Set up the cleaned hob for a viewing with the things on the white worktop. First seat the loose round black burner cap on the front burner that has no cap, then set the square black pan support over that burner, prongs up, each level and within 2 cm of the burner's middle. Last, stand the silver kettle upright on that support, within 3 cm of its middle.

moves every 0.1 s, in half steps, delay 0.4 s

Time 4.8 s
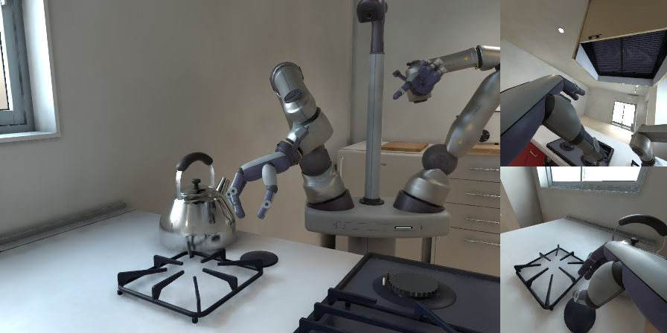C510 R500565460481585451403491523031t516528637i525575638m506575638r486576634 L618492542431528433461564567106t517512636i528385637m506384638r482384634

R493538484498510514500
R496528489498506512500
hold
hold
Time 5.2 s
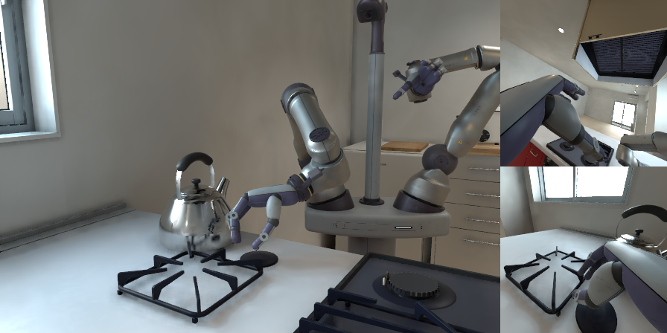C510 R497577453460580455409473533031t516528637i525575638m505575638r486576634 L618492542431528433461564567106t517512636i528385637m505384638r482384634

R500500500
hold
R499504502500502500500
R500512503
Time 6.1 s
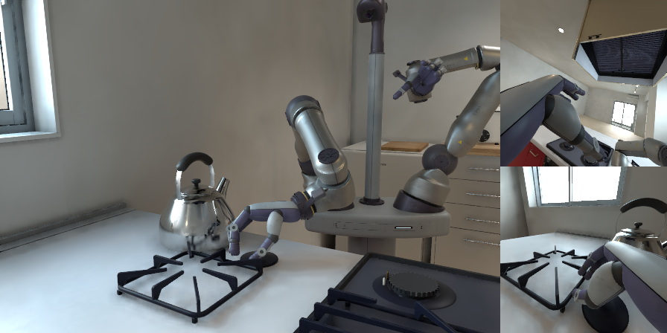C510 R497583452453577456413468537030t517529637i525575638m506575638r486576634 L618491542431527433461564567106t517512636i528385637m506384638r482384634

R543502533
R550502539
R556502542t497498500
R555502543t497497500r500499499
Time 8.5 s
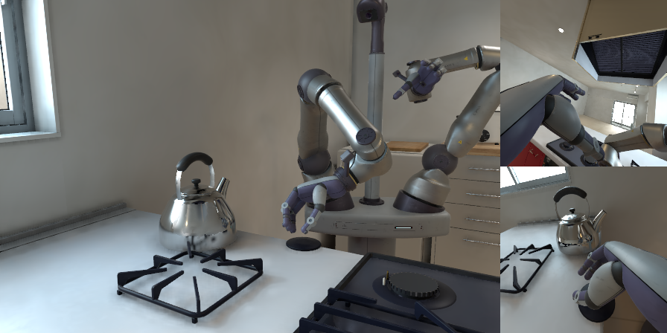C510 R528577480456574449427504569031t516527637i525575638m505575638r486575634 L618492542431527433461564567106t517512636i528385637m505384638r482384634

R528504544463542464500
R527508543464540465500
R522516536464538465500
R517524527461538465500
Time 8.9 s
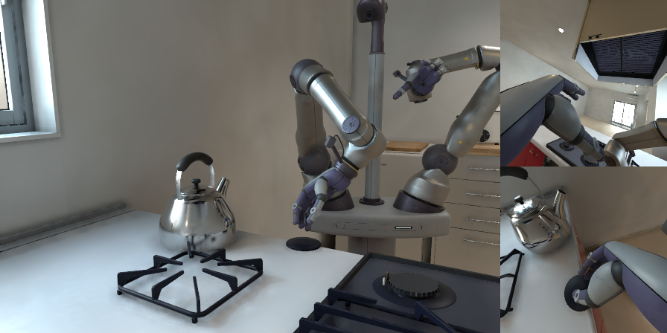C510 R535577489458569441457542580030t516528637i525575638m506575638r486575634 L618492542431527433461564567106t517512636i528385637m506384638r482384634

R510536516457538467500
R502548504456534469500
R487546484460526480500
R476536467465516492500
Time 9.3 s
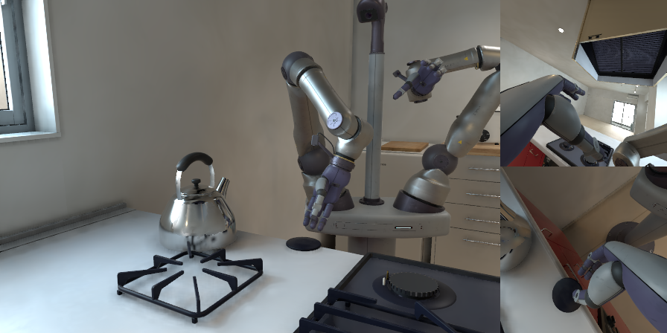C510 R540579498456563435496570571030t516528637i525575638m505575638r486575634 L618492542431527433461564567106t517512636i528385637m505384638r482384634

R477524462474508500500
R480510471486502504500
R488502483495500503500
R495500493
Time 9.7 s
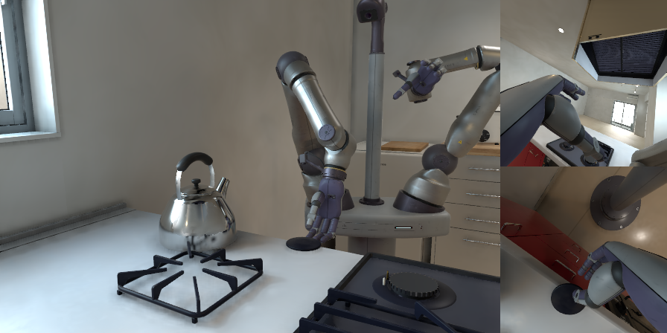C510 R539588496451549428524587543030t516528637i525575638m505575638r486575634 L618492542431527433461564567106t517512636i528385637m506384638r482384634

hold
hold
R501502493
R502504488
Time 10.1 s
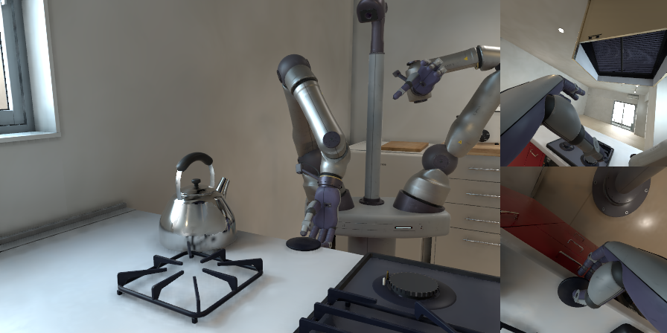C510 R535590491449541425524591534030t516528637i525575638m506575638r486575634 L618492542431527433461564567106t517512636i528385637m505384638r482384634

hold
R501500498
hold
hold
Rt501503500i500498500m500497500r500496500
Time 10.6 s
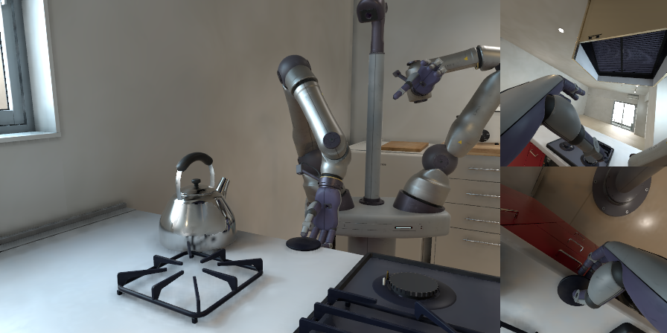C510 R535590489449541425524591534030t516528637i525575638m505575638r486575634 L618492542431528433461564567106t517512636i528385637m505384638r482384634

Rt501506500i500495500m500495500r501494500
Rr501494500
Rt500505500i500495500m500495500r501494500
Rt500505500i500495500m500495500r501494500
Rt499500500i500495500m500495500r501494500
Rt500499500i500495500m500495500r501494499
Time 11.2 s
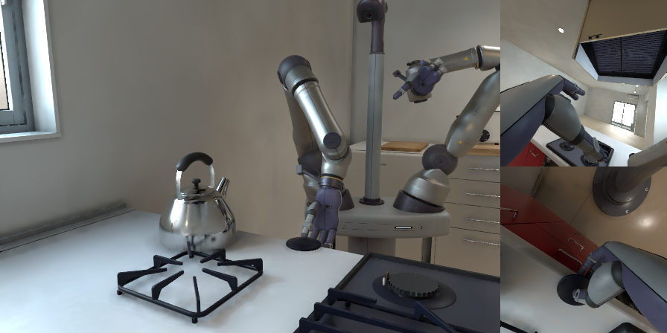C510 R535590489449541425524591534026t516530637i524573638m506572638r486572634 L618492542431527433461564567106t517512636i528385637m506384638r482384634

Ri500495500m500495500r501494499
Ri500495500m500495500r501494500
Ri500495500m500495500r500499500
Ri500495500m500495500r500501500
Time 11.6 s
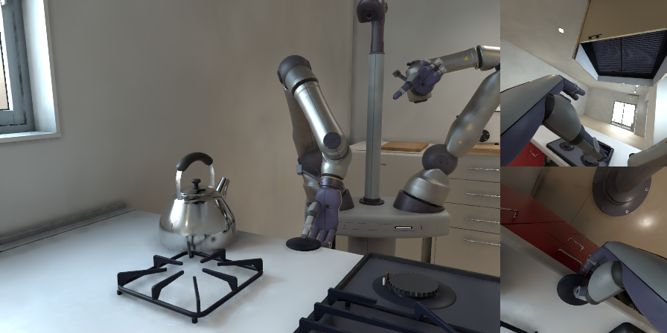C510 R535590489449541425524591534017t517534637i524567638m506567638r487565634 L618492542431527433461564567106t517512636i528385637m505384638r482384634

Ri500495500m500496500
R500500500t500510498i500497499m500499499r500498499
Rt501518495i500494497m500497498
R498496499t502524492i499491495m500496496r500497499
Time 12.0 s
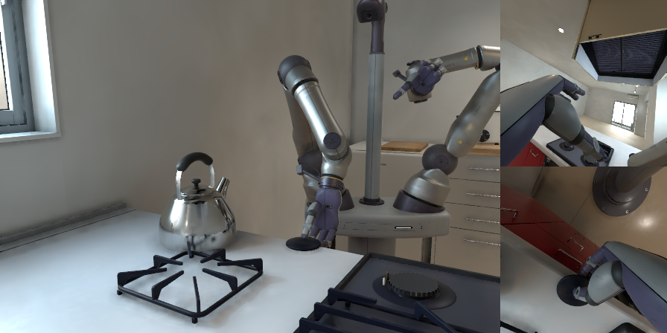C510 R535590489449541425524591534012t517532637i523561638m506560638r487560634 L618492542431527433461564567106t517512636i528385637m505384638r482384634

R501482498t502521493m500495497r500497499
R505462497t502521494i499489496m500493497r500496498
R509436489t502519494i499488495
R515418479m500493497
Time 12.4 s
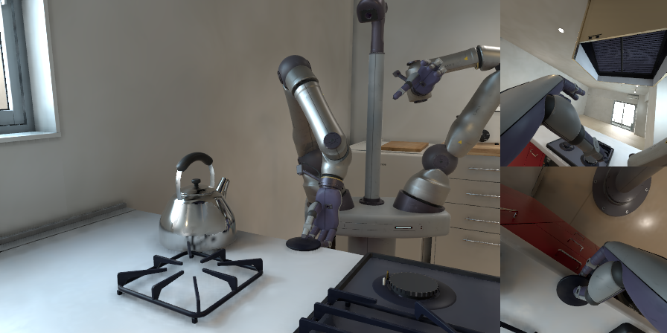C510 R535590489449541424524591534008t516535637i523558638m506559638r487561634 L618492542431527433461564567106t517512636i528385637m506384638r482384634

R526424456500496500500t501518494r500499500
R537442434501492498500
R542466421503492500500
R546484411503490500500
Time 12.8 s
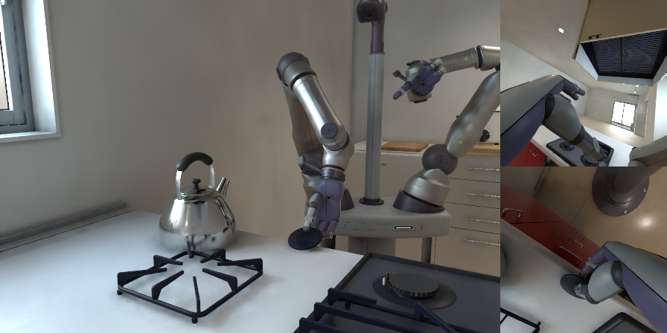C510 R536582488449541425524591534004t517538637i523559638m505558637r488558633 L618492542431527433461564567106t517512636i528385637m505384638r482384634

R546494408501490498500
R547496406501490498500
R547496409501490498500
R546496408501490498500
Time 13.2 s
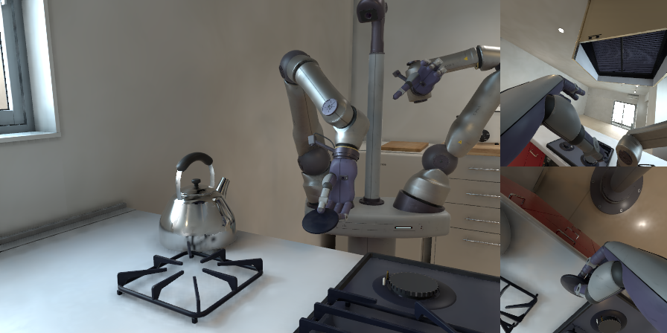C510 R544569475452543423523590536004t517538637i523558637m505558637r488558633 L618492542431528433461564567106t517512636i528385637m505384638r482384634

R544496409500490500500
R547498409500490500500
R552504413500492500500
R553512424498494499500
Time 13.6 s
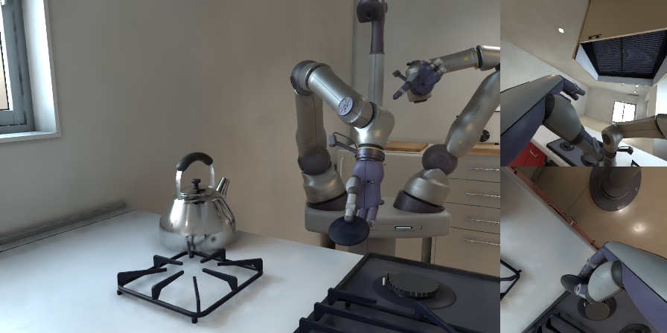C510 R555568454459546421521589540004t517538637i523558637m506558637r488558633 L618492542431528433461564567106t517512636i528385637m506384638r482384634

R546516445498496499500
R534516466
R520510483
hold
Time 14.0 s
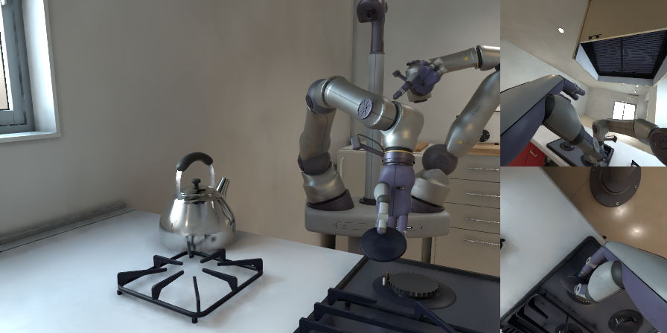C510 R565569434464548420519588544004t517538637i523558637m506558637r488558633 L618492542431528433461564567106t517512636i528385637m506384638r482384634

hold
hold
hold
hold
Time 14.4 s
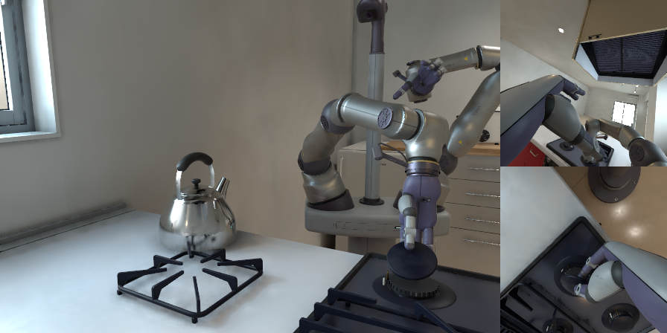C510 R573572426466548419519588544004t517538637i523558637m505558637r488558633 L618492542431528433461564567106t517512636i528385637m505384638r482384634

R500508500
R502518501
R502520504
R502516504
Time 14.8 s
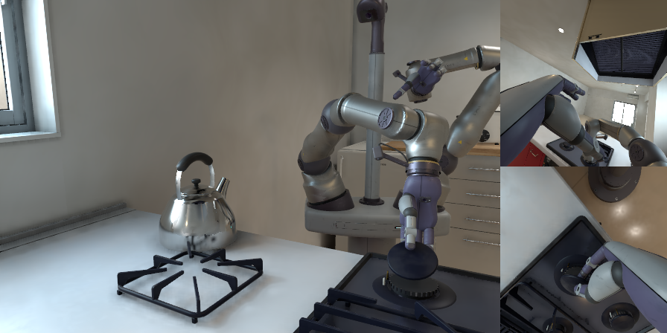C510 R573572426466547419518588544004t517538637i523558637m506558637r488558633 L618492542431527433461564567106t517512636i528385637m505384638r482384634

hold
R500502500
hold
hold
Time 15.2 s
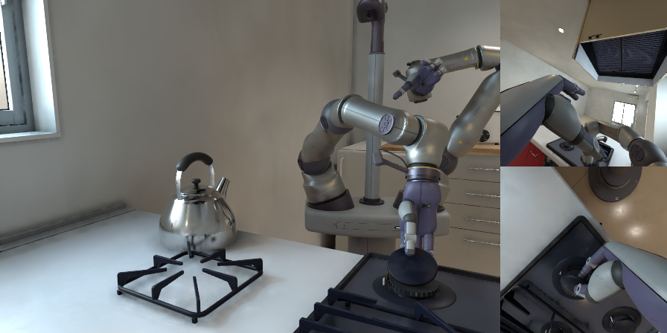C510 R573576426466547419518588543004t517538637i523558637m505558637r488558633 L618492542431527433461564567106t517512636i528385637m505384638r482384634

Rt500509497i500494498m500497499
R500498497t500501500i500499500m500499500
Rt500499500i500501500m500501500r500501500
R498498499t500499500i500502500m500502500r500502500
Rt500498500i500502500m500503500r500503500
R500496500t500498500i500503500m500503500r500504500
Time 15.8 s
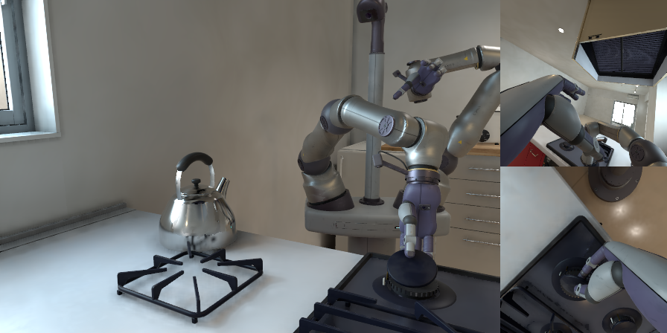C510 R573576426466547419518588543005t517537637i523558638m505558638r488558633 L618492542431527433461564567106t517512636i528385637m506384638r482384634

Rt500496500i501507500m500507500r499508500
Rt500499500i501508500
R503496505t500501500i500505500m500505500r500505501
R505492512r500502501
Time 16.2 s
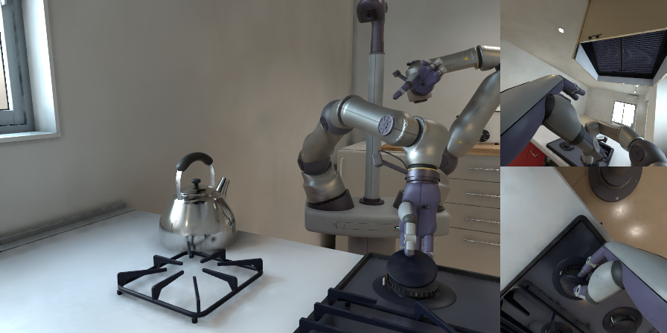C510 R573576426466547419518588543010t517535637i523561638m506561638r487560633 L618492542431527433461564567106t517512636i528385637m505384638r482384634

R506492515
R505496512i500499500r500501500
R505500512
R504504514
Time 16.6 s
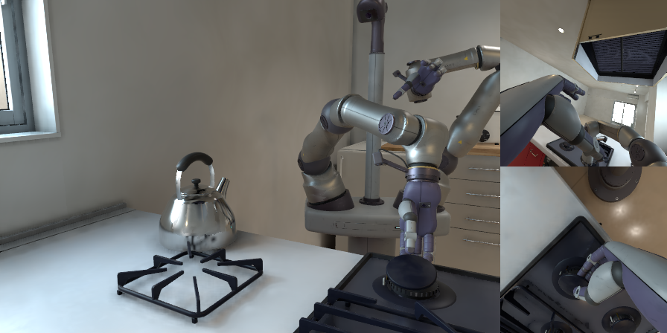C510 R574575427466547419518588543018t517534637i524569638m506568638r487568634 L618492542431527433461564567106t517512636i528385637m506384638r482384634

R505512512
R505516512
R504516514
R506510515500498500500
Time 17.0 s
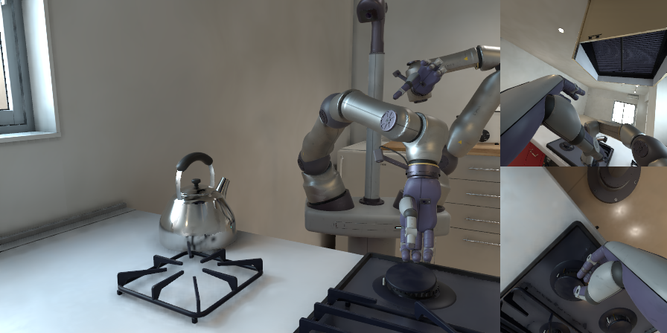C510 R575574430466547419518588543017t517535637i524568638m506569638r487569634 L618492542431527433461564567106t517512636i528385637m506384638r482384634

R506488524505494504500
R500462534511490509500
R474442544514486514500
R448436547517482517500
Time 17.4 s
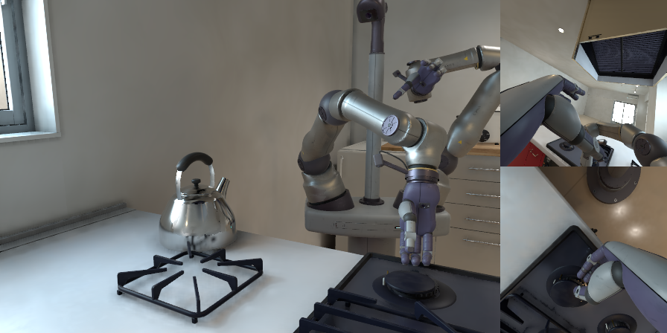C510 R576577433466547419518588543017t517535637i524568638m505569638r487569634 L618492542431527433461564567106t517512636i528385637m506384638r482384634

R438438547517482517500
R447450539514486514500
R468470523508492509500
R489490507
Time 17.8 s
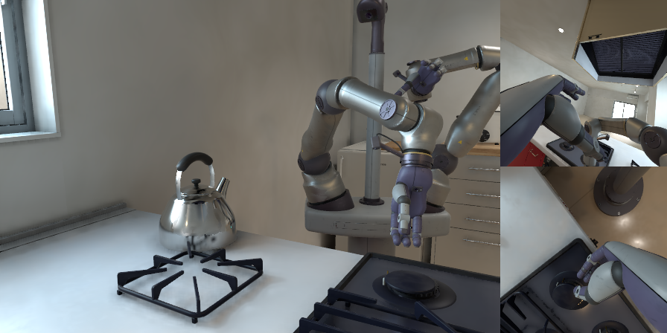C510 R573568441469551419507586551017t517535637i524568638m505568638r487569634 L618492542431527433461564567106t517512636i528385637m505384638r482384634

hold
hold
hold
R500500500t500495501i501507502m500497498r500499500
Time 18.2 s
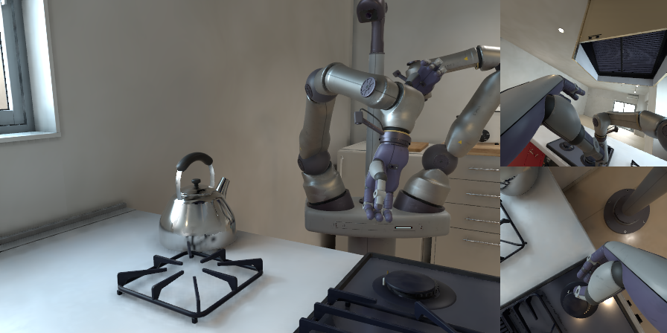C510 R564559448473555421495581558017t517535637i524568638m505568638r487569634 L618492542431527433461564567106t517512636i528385637m505384638r482384634

Rt499481502i502522503m500489493r501490494
Rt499465501i503535501m500479479r502479484
Rt500461498i503535498m500477472r502467465
Rt501470497i503526497m500480470r502474465
Rt501483497i502514498m500488480r501484475
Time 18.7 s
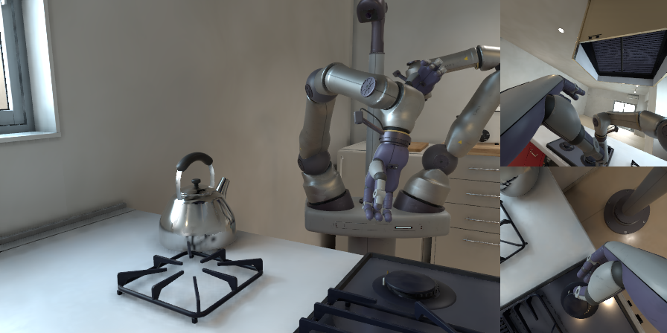C510 R564559448472555421495581558020t517533638i524571639m506567637r487568634 L618492542431527433461564567106t517512636i528385637m506384638r482384634

Rm500494489
Rr500497492
R496500499502500501500t500502501i500496501m500499498
R473502498505496504500t500508501i499490501
